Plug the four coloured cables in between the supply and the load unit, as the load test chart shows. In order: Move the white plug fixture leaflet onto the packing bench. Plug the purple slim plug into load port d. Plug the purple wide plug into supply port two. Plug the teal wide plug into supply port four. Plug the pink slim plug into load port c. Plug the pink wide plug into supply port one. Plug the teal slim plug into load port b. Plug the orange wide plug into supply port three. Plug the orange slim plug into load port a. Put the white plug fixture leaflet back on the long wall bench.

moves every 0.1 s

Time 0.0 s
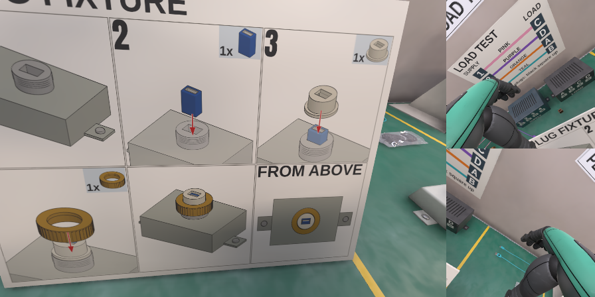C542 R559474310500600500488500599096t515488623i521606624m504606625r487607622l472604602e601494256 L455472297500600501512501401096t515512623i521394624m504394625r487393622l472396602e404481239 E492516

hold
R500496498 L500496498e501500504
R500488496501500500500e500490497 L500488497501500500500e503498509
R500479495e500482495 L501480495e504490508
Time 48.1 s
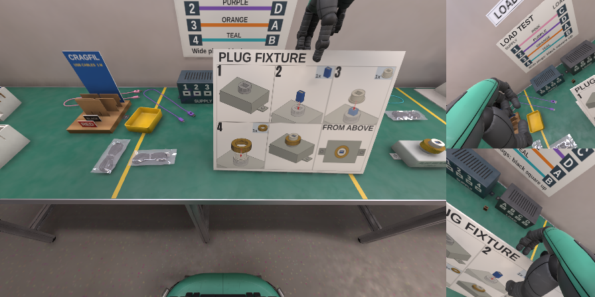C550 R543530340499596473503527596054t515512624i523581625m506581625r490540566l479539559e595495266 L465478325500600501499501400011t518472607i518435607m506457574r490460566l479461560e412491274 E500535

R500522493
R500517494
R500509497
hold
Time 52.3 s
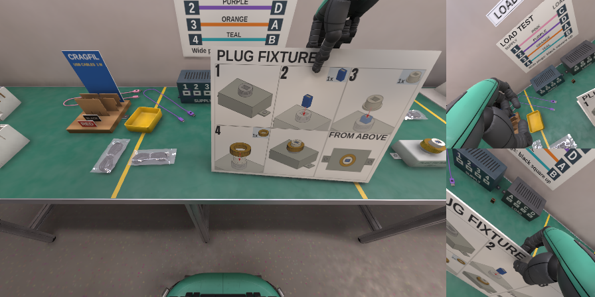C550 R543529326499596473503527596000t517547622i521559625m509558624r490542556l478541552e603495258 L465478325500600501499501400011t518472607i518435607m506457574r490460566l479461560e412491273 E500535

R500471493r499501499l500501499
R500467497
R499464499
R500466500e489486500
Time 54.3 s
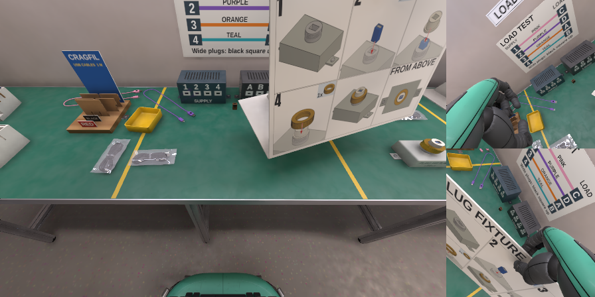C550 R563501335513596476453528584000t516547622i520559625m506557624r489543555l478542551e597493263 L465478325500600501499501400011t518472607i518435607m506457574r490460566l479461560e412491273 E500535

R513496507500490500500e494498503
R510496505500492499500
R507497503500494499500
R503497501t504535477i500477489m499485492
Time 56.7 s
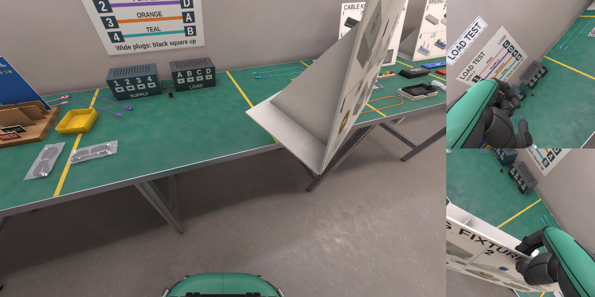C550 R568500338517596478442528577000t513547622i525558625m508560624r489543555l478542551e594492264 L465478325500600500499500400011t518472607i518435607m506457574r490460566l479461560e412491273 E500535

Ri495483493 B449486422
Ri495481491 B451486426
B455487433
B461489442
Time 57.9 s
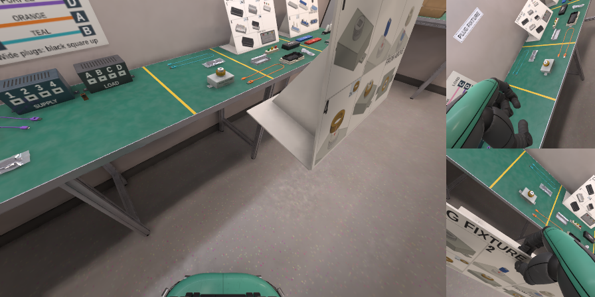C550 R568500338517596477442528577000t514547622i522558625m508559624r489543555l478542551e595492264 L465478325501600500500500400011t518472607i518435607m506457574r490460566l479461560e413491273 E500535

B499488471
B498485465
B498482459
B498480452
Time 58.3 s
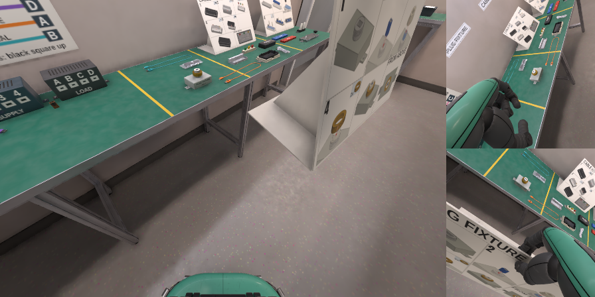C550 R568500338517596478442528577000t514547622i522558625m508559624r489543555l478542551e595492264 L465478325500600501499501400011t518472607i518435607m506457574r490460566l479461560e412491273 E500535

B497478446
Rt509535477m497480489 B496476441
B496474436
B495472431
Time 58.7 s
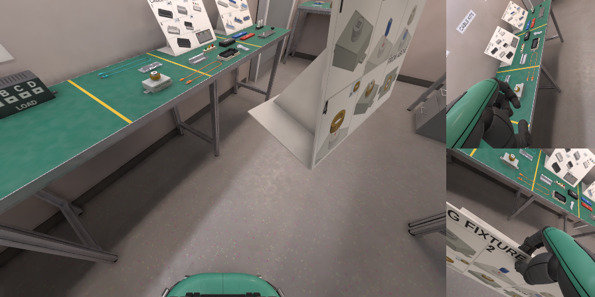C550 R568500338517596478442528577000t514547622i522558625m507559624r489543555l478542551e594492264 L465478325500600501499501400011t518472607i518435607m506457574r490460566l479461560e412491273 E500535

B495470427
B495468423
B494467420
B494466418
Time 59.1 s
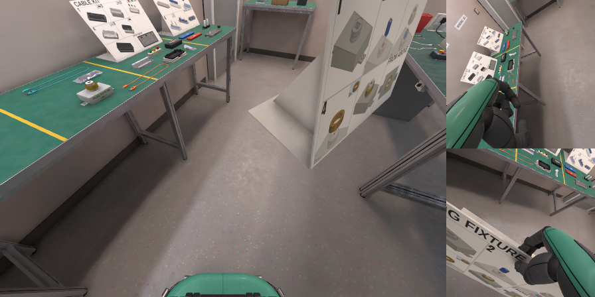C550 R568500338517596478442528577000t514547622i522558625m507559624r489543555l478542551e594492264 L465478325500600500499500400011t518472607i518435607m506457574r490460566l479461560e412491273 E500535

B494465415
B494465414
B493464413
B493464412
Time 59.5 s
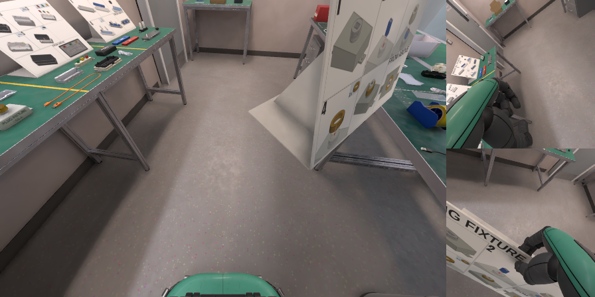C550 R568500338517596478442528577000t514547622i522558625m507559624r489543555l478542551e598492261 L465478325500600500499500400011t518472607i518435607m506457574r490460566l479461560e416491276 E500535

B494464412
B494465413
B494465414
Rt510535476m498481489 B494465416
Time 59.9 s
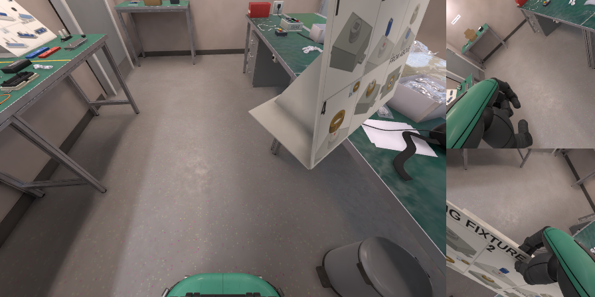C550 R568500338517596478442528577000t514547622i522558625m507558624r489543555l478542551e594492264 L465478325500600500499500400011t518472607i518435607m506457574r490460566l479461560e412491273 E500535

B494466418
B494467421
B495469424
B495471428
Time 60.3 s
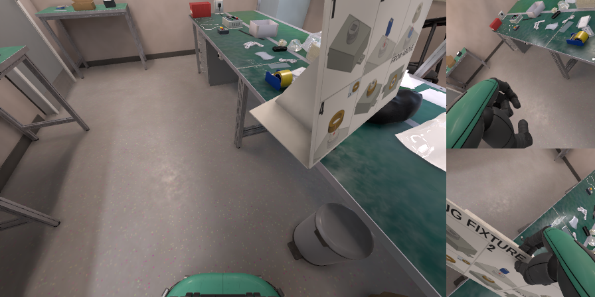C550 R568500338517596478442528577000t514547622i521559625m506558624r489543555l478542551e594492264 L465478325500600501499501400011t518472607i518435607m506457574r490460566l479461560e412491273 E500535

B495472433
B496474438
B497476442
B497479447
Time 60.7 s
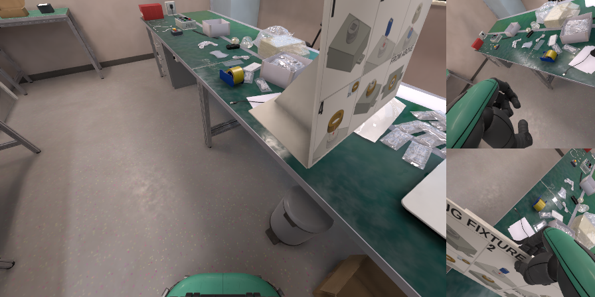C550 R568500338517596478442528577000t514547622i521559625m506558624r489543555l478542551e594492264 L465478325500600501499501400011t518472607i518435607m506457574r490460566l479461560e412491273 E500535

B497481454
B498483460
B498486466
B498489472
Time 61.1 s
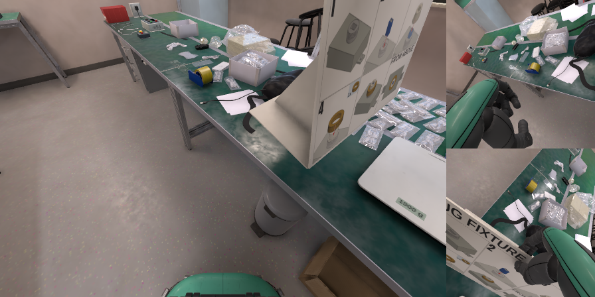C550 R568500338517596478442528577000t514547622i521559625m506558624r489543555l478542551e594492265 L465478325500600501499501400011t518472607i518435607m506457574r490460566l479461560e412491274 E500535

B499491479
B500494486
hold
hold
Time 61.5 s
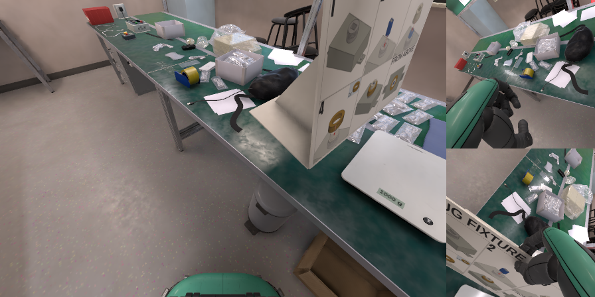C550 R568500338517596478442528577000t514547622i521559625m506558624r489543555l478542551e594492264 L465478325500600501499501400011t518472607i518435607m506457574r490460566l479461560e411491273 E500535

hold
hold
hold
R498504501
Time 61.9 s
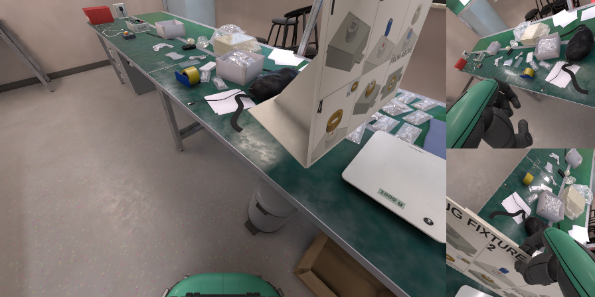C550 R568500338517596478442528577000t514547622i521559625m506558624r489543555l478542551e594492265 L465478325500600501499501400011t518472607i518435607m506457574r490460566l479461560e412491273 E500535

R493510502500499500500
R486518504500498500500
R482525506500497500500
R482530506500497500500
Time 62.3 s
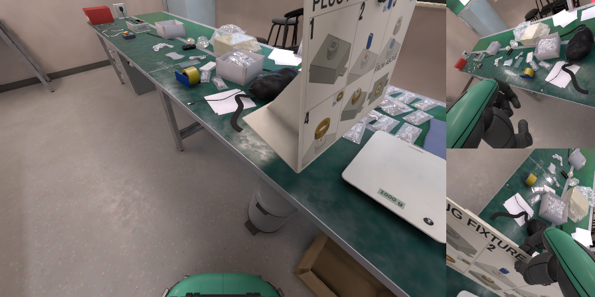C550 R564506340517596478441528576000t514547622i521559625m506558624r489543555l478542551e596495266 L465478325500600501499501400011t518472607i518435607m506457574r490460566l479461560e412491274 E500535

R484533505500497500500
R489536503e509511499
R494537502
R498538500
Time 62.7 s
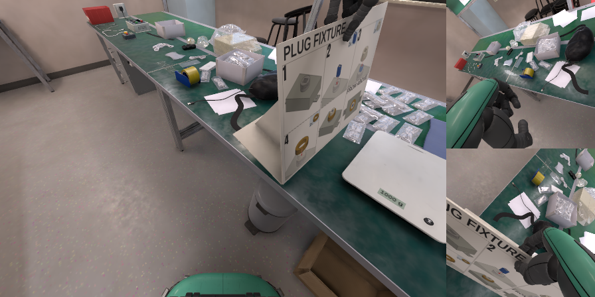C550 R559523342518596479438528574000t514547622i521559625m506558624r489543555l478542551e599500266 L465478325500600501499501400011t518472607i518435607m506457574r490460566l479461560e412491273 E500535

R499538499
R500535499
R500530500
R498522502e504506498
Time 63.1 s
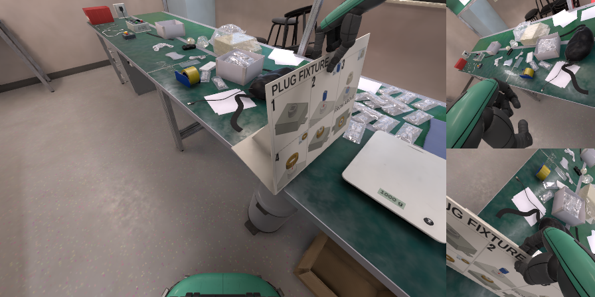C550 R558538342518596478438528574000t514547622i521559625m506558624r489543555l478542551e604507265 L465478325500600501499501400011t518472607i518435607m506457574r490460566l479461560e412491273 E500535

R495515505
R491509509
R488508512
R487507514
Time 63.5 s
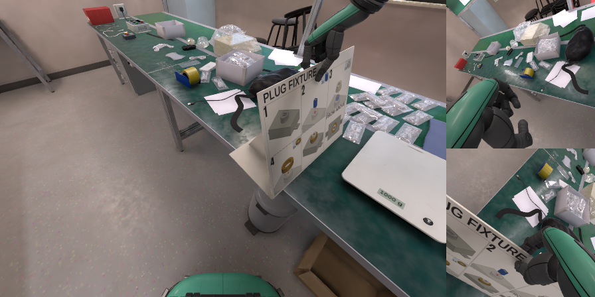C550 R555544346518596478438528574000t514547622i521559625m506558624r489543555l478542551e602508268 L465478325500600501499501400011t518472607i518435607m506457574r490460566l479461560e412491274 E500535

R488507514
R490507512
R491507510
R493506507
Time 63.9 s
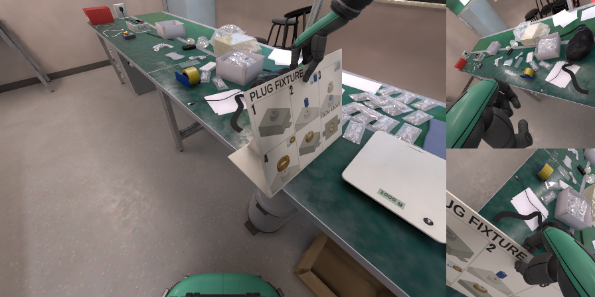C550 R551547351518596478438528573000t514547622i521559625m506558624r489543556l478542551e597508272 L465478325500600501499501400011t518472607i518435607m506457574r490460566l479461560e412491274 E500535

R495504505
hold
Rt510535477i498479490m499482490
hold
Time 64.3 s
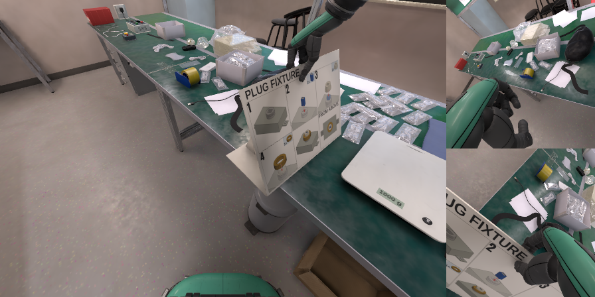C550 R550547353518596479438528574000t515547622i523558625m505558624r489543556l478542551e595509274 L465478325500600501499501400011t518472607i518435607m506457574r490460566l479461560e412492274 E500535

Ri497481491m500483491
R500505499t506528484i494488495m502489494
Rt501510496i497496499m503496499
R500505500t499500500i501500500m501500500
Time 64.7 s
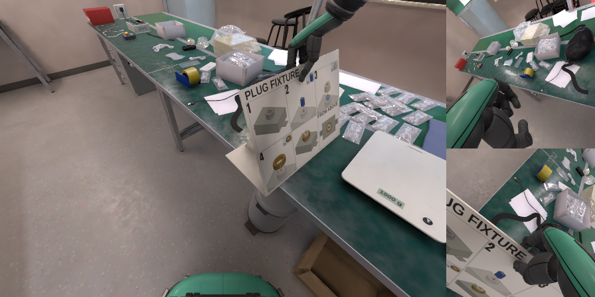C550 R550547353518596479438527574000t517546622i525559625m503558624r489543556l478542551e596509274 L465478325500600501499501400011t518472607i518435607m506457574r490460566l479461560e412492274 E500535

Rt500499500i501501500m501501500
Rt500499500i500502500m500502500
Rt500499499i500503500m500503500
Rt500494500i500506500m500506500r500499502l500499501
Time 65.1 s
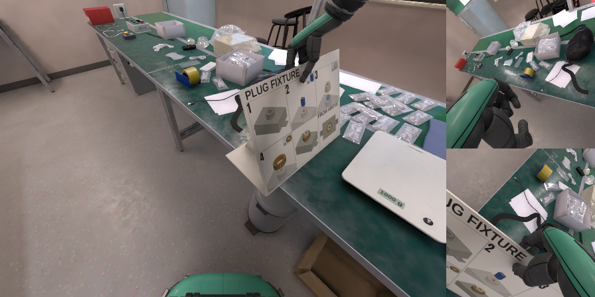C550 R549548353518596479438527574003t516542623i526560625m503560624r489543555l478542551e596509274 L465478325500600501499501400011t518472607i518435607m506457574r490460566l479461560e412492274 E500535

Rt499483500i499511500m501512500r500499504
Rt499474500i499514500m502516501r501496507l501498505
Rt499481501i498509500m502512501r501498509l501499503
Rt500491501m502505501l501499506
